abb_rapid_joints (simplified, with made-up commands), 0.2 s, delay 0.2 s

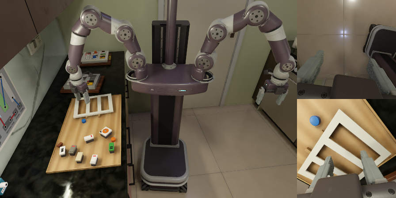R joints 75 18 32 106 -2 24 -48, 145 -509 91, -2 1 -100, -42 -91 0, 59. L joints 70 13 33 99 0 35 -70, 180 525 138, 0 0 -100, 0 -100 0, 94. Torso joints 758. Base. Camera 1007 -50 770, -79 -6 -61, -6 100 -2
T_ROB_R: MoveAbsJ [74.6,17.9,31.8,106.4,-1.8,24.4,-48.4], v10, fine, tool0;
T_ROB_R: g_MoveTo 59.2;
T_ROB_L: MoveAbsJ [70.4,12.6,33.1,98.9,-0.1,35.4,-70.4], v10, fine, tool0;
T_ROB_L: g_MoveTo 94.0;
Set_torso [757.6];
Set_base [0.0,0.0,0.0];

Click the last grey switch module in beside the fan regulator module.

T_ROB_R: MoveAbsJ [59.3,21.3,30.2,101.7,-0.1,27.4,-12.7], v400, fine, tool0;
Set_base [-0.2,0.0,0.0];
